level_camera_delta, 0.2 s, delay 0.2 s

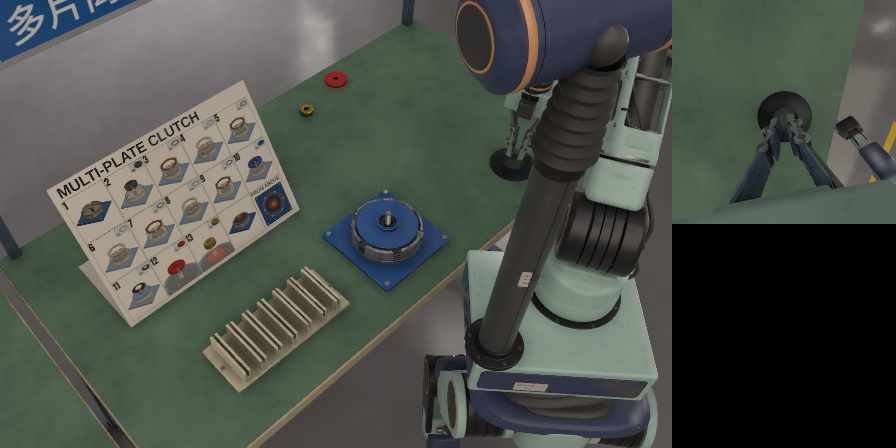R 403 1083 1094, -1 100 -1, 89 0 -46, 13. Base. Camera 1130, 0 78 63, 100 0 0

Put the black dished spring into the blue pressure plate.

R500520497 B500500500
